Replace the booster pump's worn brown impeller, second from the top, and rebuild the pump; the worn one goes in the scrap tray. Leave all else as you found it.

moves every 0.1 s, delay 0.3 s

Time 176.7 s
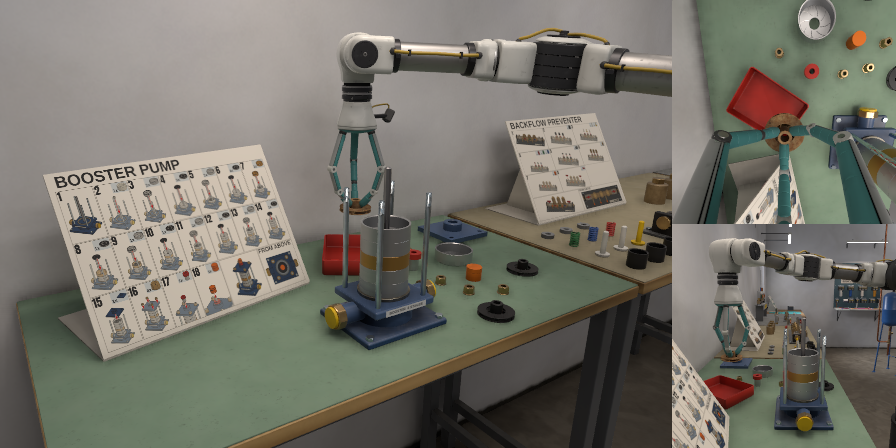C518 R512581525500600499505499400016t500487699i513508699m487508699e603509506

R500522501
hold
hold
hold
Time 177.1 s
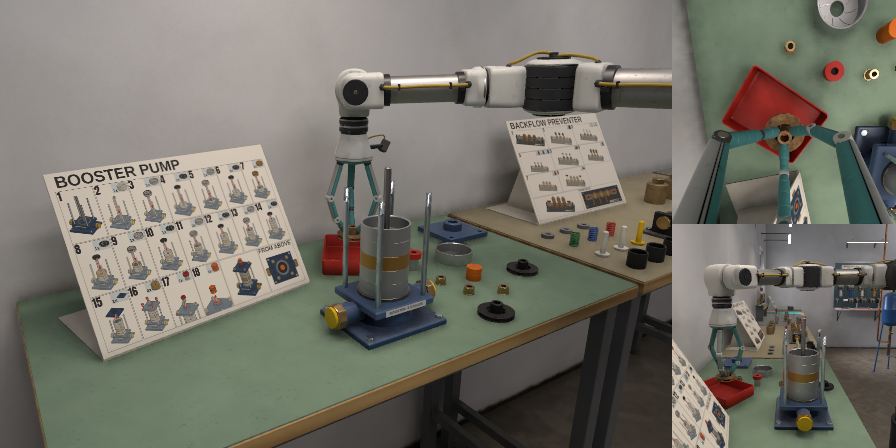C518 R511596530500600500505500400016t500486699i513508699m487508699e600518503

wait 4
R502498498
hold
hold
R501499498
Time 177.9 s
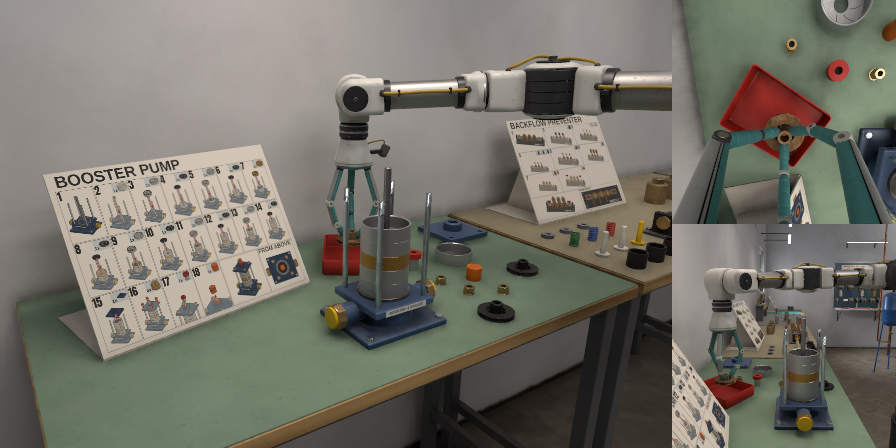C518 R511597530500600500505500400016t500486699i513507699m487508699e600519503

hold
hold
R501508498
R501517498
R501527498
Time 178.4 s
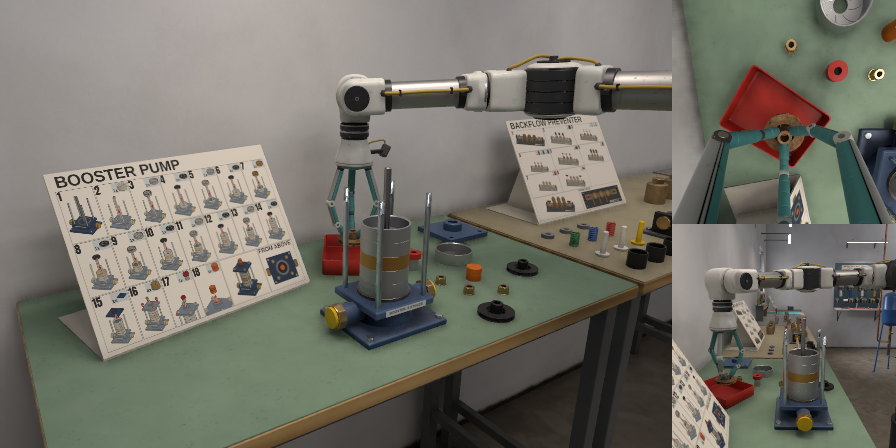C518 R511597530500600500505500400016t500486699i513508699m487508699e600519504

R500529498
R500526498
R500519498
R501511498
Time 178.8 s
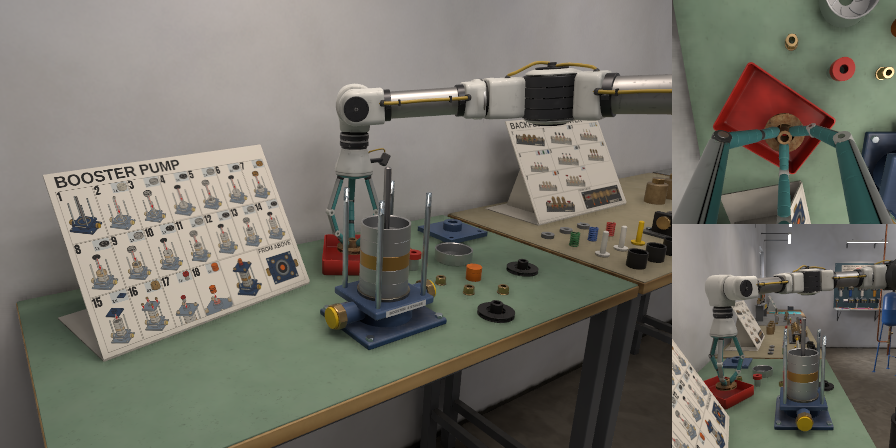C518 R511604530500600500505500400016t500486699i513507699m487508699e600522503

hold
hold
hold
hold
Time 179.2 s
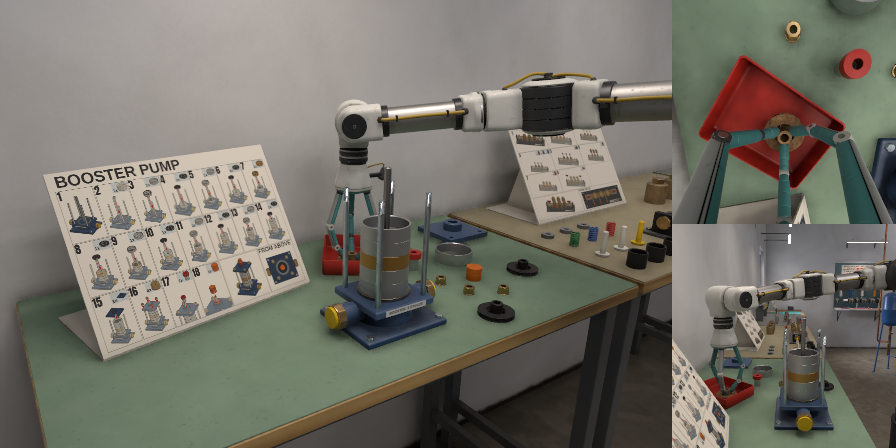C518 R511610530500600500505500400016t500486699i513507699m487508699e599527501

Rt500504499i494496498m505498498
Rt500501500i500500501m500500501
Rt500499500i501500500m499500500
Rt500498500i501501500m499501500
Rt500497499i502501499m498501499
Rt500497500m498501500
Rt500496500i503502500m497501500
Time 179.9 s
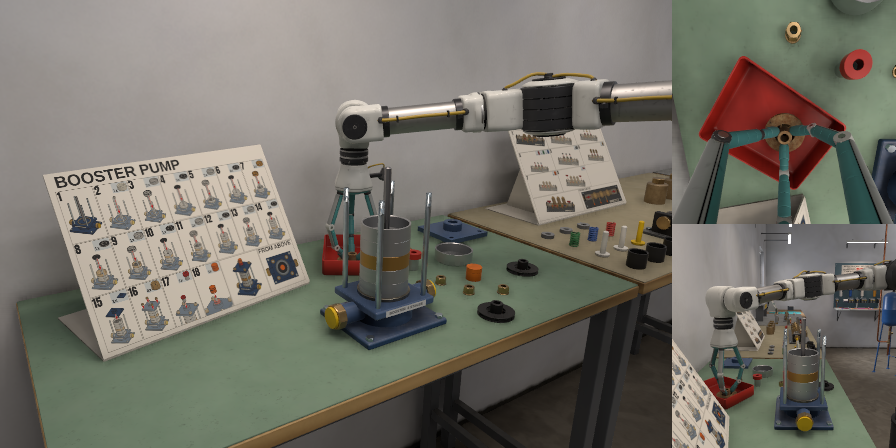C518 R511610530500600500505500400020t500485699i514508700m486508699e599527501

hold
R501495498t500498500m498501500
R501488498t500499500
R501479498t500498500i501501500e499487501
R502472498
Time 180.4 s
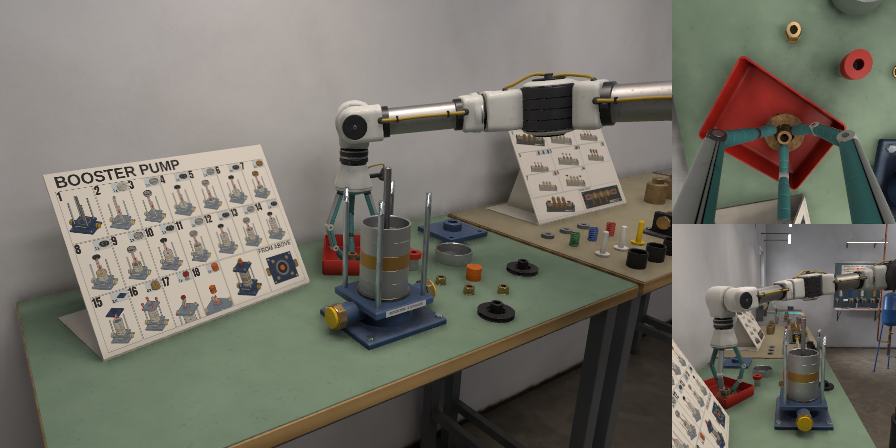C518 R511610530500600500505500400027t500480699i517510699m482510699e599527501

R506470498i501500500
R514474498i501500500
R525478497
R538482496
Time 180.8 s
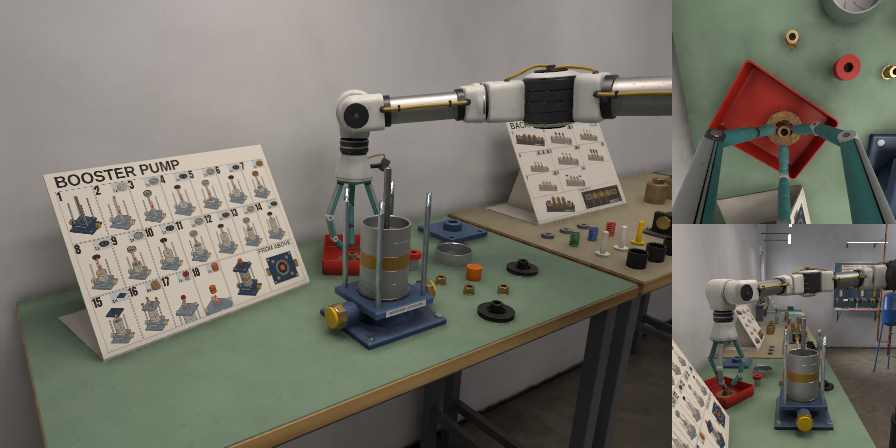C518 R511604530500600500505500400030t500478699i518511699m482510699e600523503

R549484495
R559487494e561491544
R565490494e564491540
R568493493
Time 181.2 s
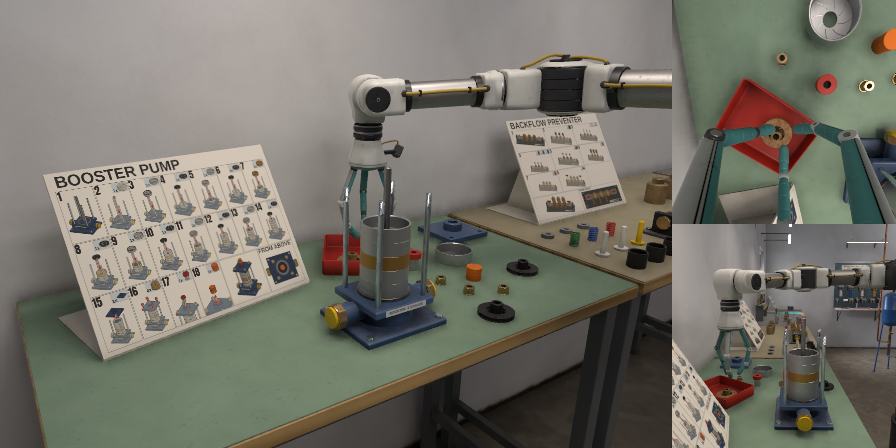C518 R520597529500600501505501400031t500478699i519511699m482510699e609519513

R569495493
R570498492
R569500493
R569502493e565500515
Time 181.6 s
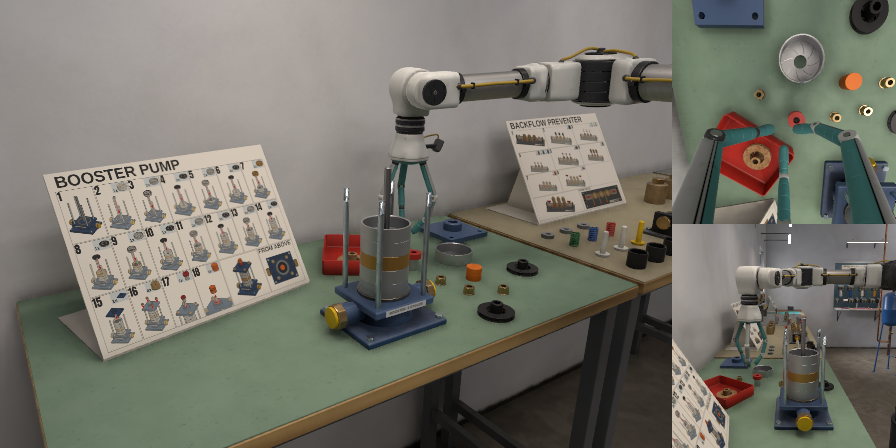C518 R542594528499600501505501400031t500478699i519511699m482510699e632516527

R569503493e565500511
R569505493e565501507
R568508493e564503503
R566511494
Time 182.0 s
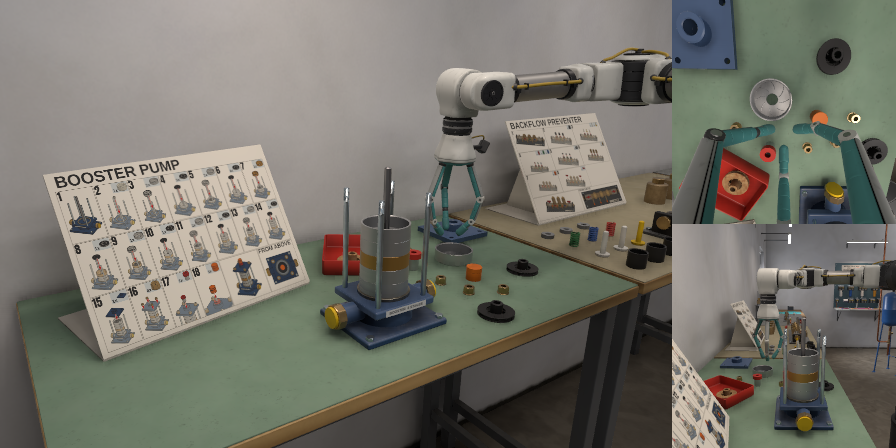C518 R565594526499600501505501400031t500478699i519511699m482510699e654516535

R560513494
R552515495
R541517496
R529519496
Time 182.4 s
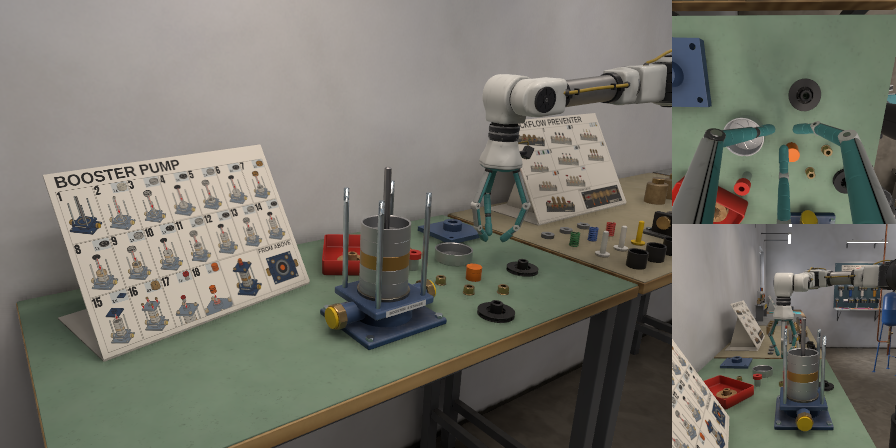C518 R588597524499600500505500400031t500478699i519511699m482510699e676516536

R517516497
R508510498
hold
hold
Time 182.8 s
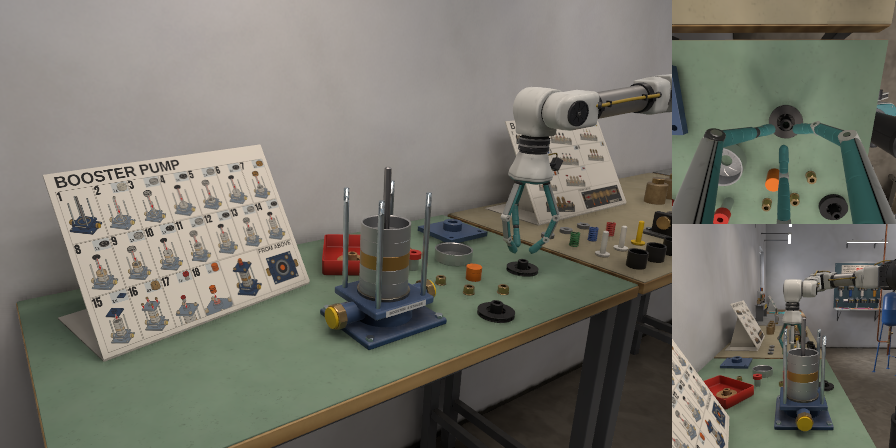C518 R602603523500600500505500400031t500478699i519511699m482510699e691519534

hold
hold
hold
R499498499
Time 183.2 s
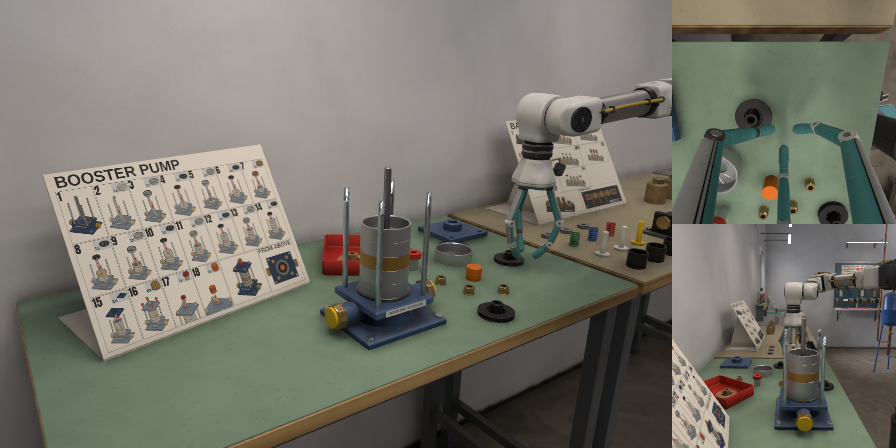C518 R603605523500600500505500400031t500478699i519511699m482510699e693521534

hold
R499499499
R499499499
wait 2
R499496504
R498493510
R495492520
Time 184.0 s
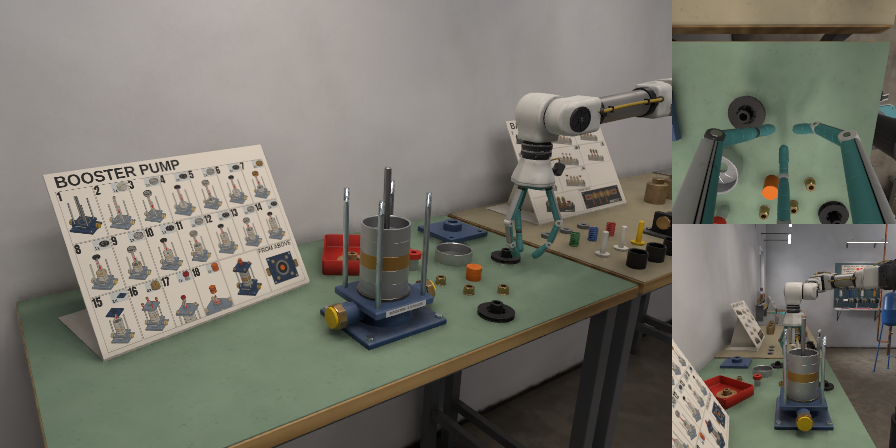C518 R603605523500600500505500400031t500478699i519511699m482510699e693521534

R494493527
R492496532
R492499533
R493503528e496500501
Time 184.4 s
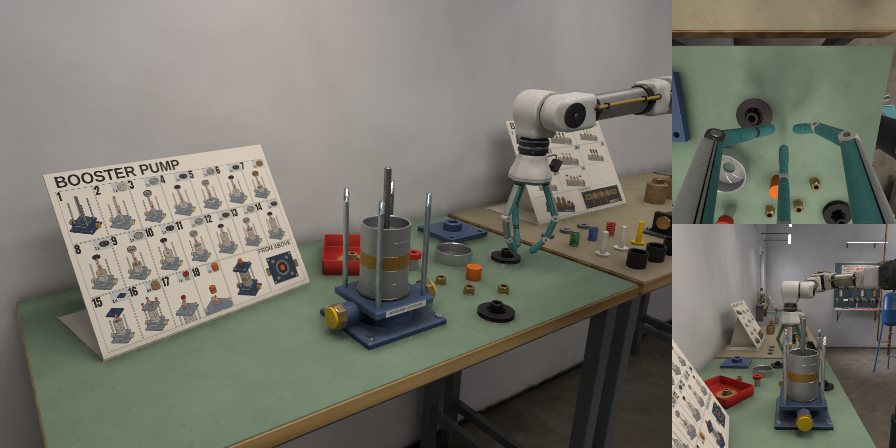C518 R602604527500600500505500400031t500478699i519511699m482510699e693520534

R495506521e496500501
R497505512
hold
hold
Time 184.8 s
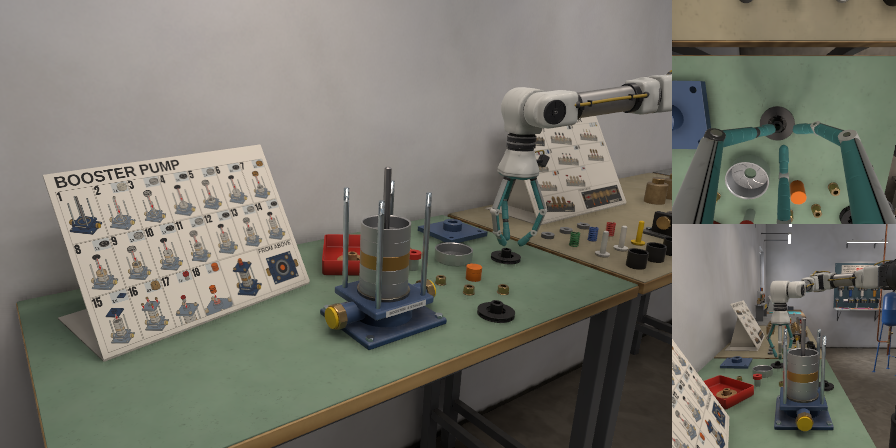C518 R600604538500600500505500400031t500478699i519511699m482510699e691520535

R500499499
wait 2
R501506499
R501512499
R501516499
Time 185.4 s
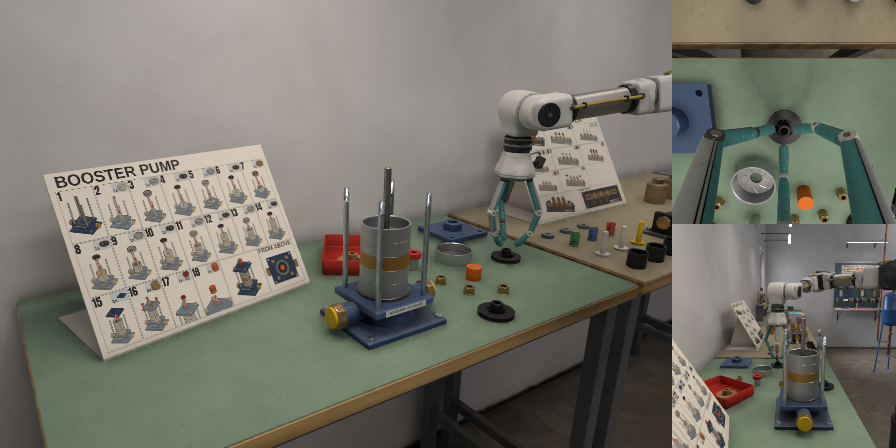C518 R599605540500600500505500400031t500478699i519511699m482510699e690520535

R500514498
R500509498
hold
hold
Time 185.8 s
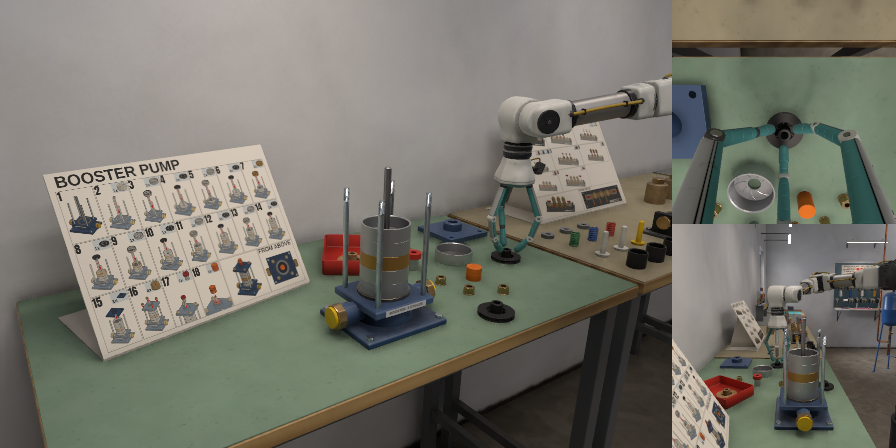C518 R599609541500600500505500400031t500478699i519511699m482510699e690521535

Rt500502500i498499500m501500500
Rt500504500i496498500m503499500
hold
Rt500504500i496498500m503498500
Rt500504500i496498500m503498500
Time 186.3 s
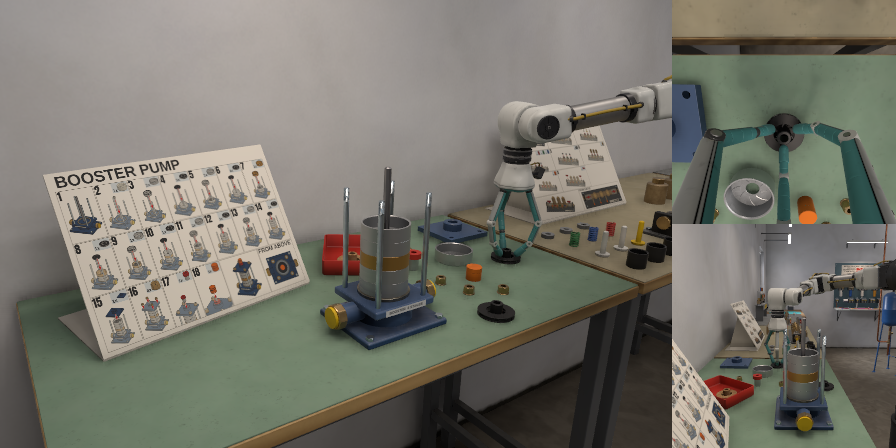C518 R599611540500600500505500400030t500478699i519511699m482510699e690522535

Ri496497500
Rt500504500i496497500m503498500
Rt500501500i497498499
Rt500505498i492496497m508496497
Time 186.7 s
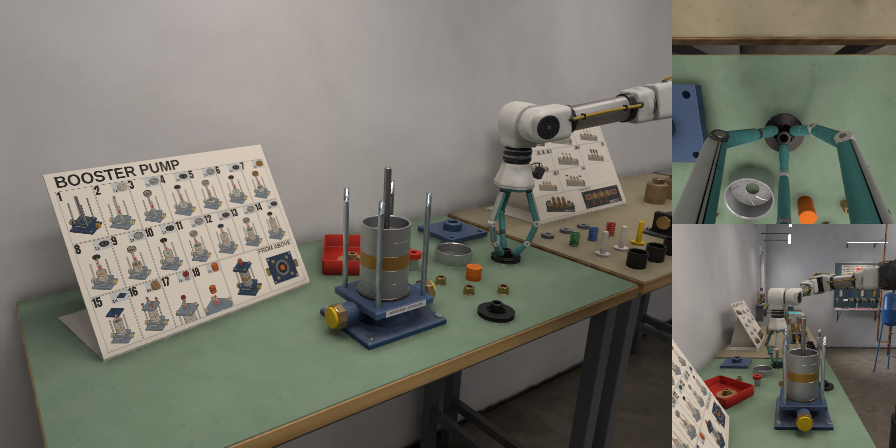C518 R599611540500600500505500400020t500484699i514508700m486508699e690522535

Rt500508497i489494495m511494496
hold
hold
R499491499
R499483498
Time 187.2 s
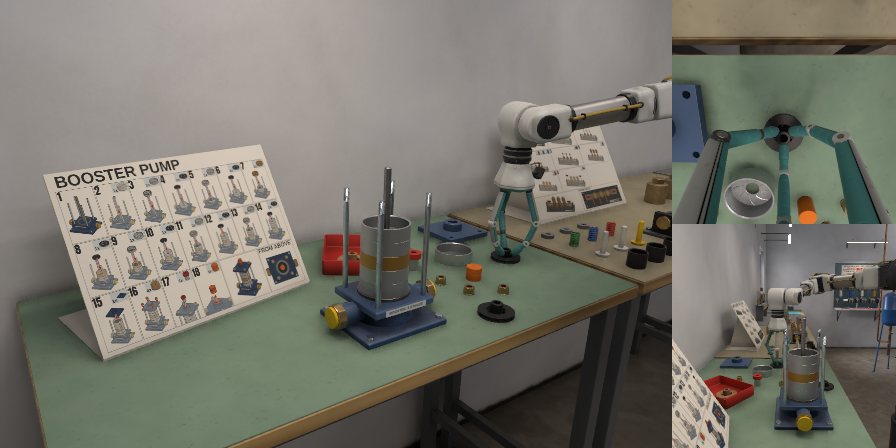C518 R599611540500600500505500400017t500485699i512507699m486508699e690522535

R495471495
R491463490
R484455483e487480503
R476450476
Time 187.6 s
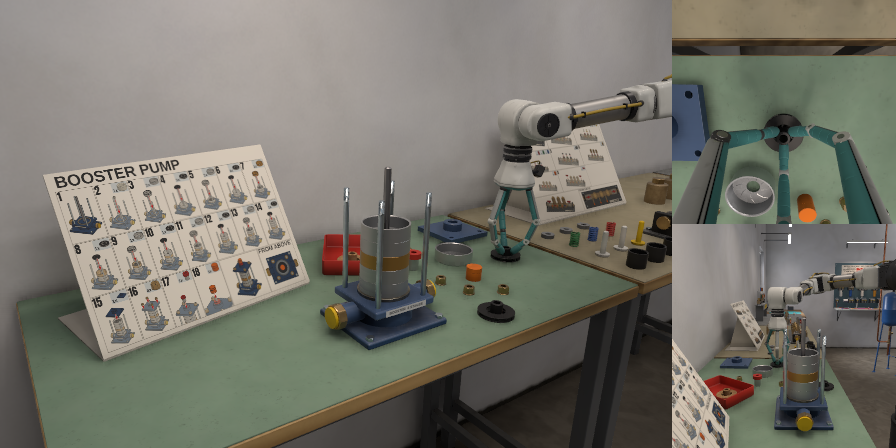C518 R599609540500600500505500400017t500485699i512507699m486508699e690522535

R470448470
R466448465
R463450462
R462452461
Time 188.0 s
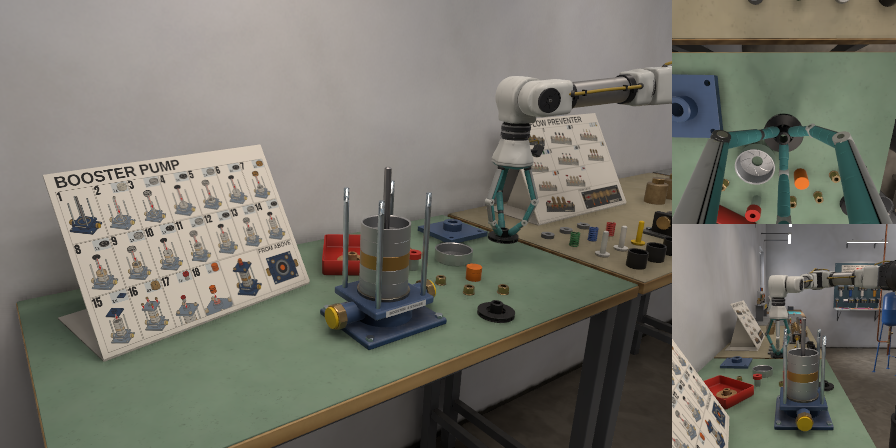C518 R595596536500600500505500400017t500485699i512507699m486508699e686516536

R461453460e458475497
R460455459e455472494
R459456458
R458457458
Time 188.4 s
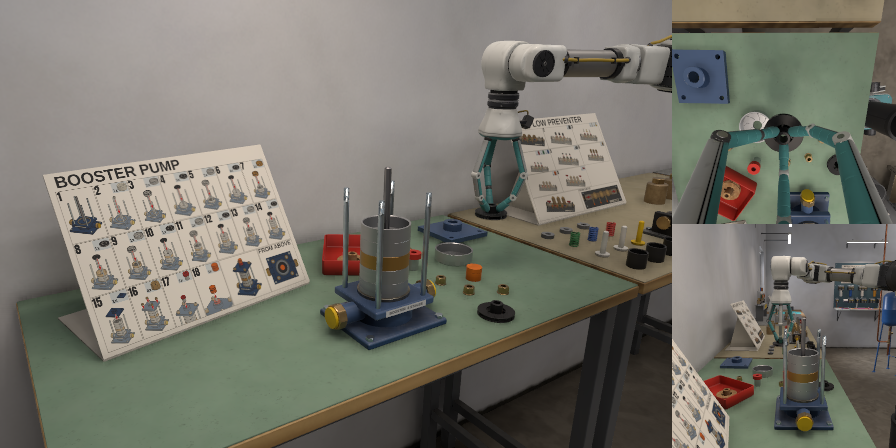C518 R583579525500600500505500400016t500485699i512507699m486508699e673508536

R458459458
R457459457
R457461456
R456462455e450476476
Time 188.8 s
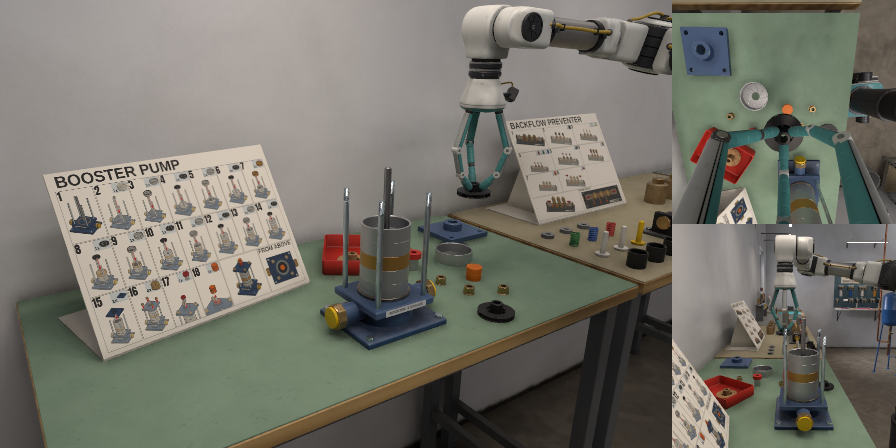C518 R569564511500600500505500400016t500485699i512507699m486508699e657499534

R456464455e451477473
R455465454e451477469
R455468453e452479466
R454471454
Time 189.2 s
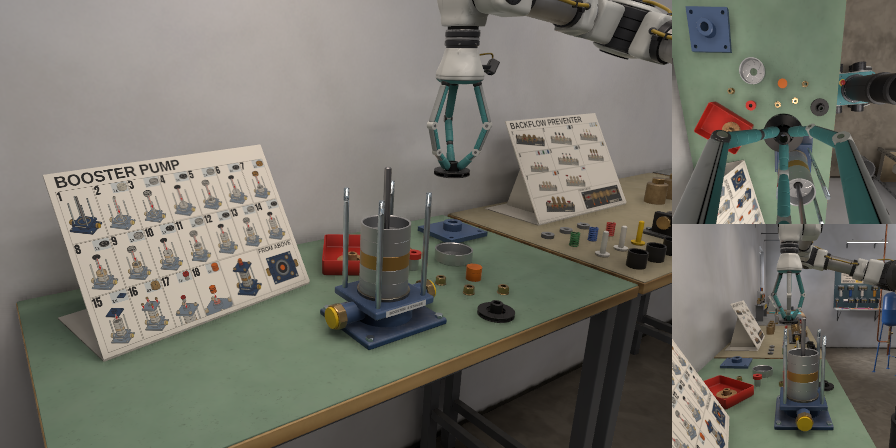C518 R554551497500600500505500400016t500485699i512507699m486507699e639491527

R456475455
R460481459
R466490465
R472498471i491496497m511494496e474498474
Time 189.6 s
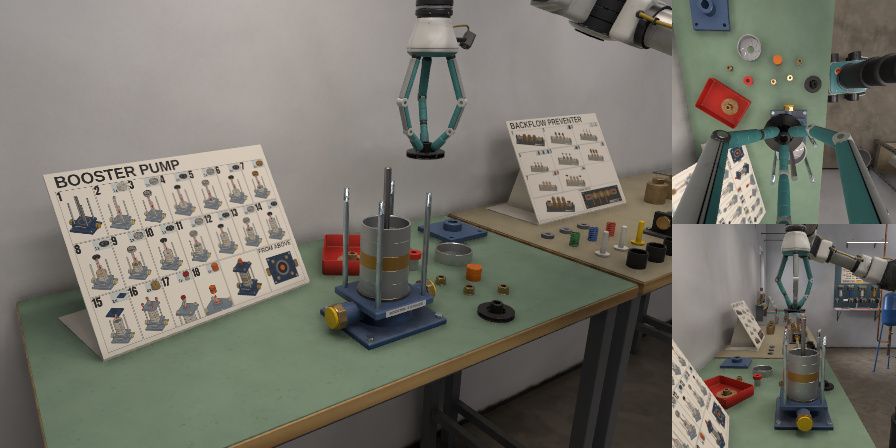C518 R539540482500600500505500400016t500486699i512507699m486507699e622483515

R480507479
R487513486
R493512492
Rt500504499i494497498m507496497
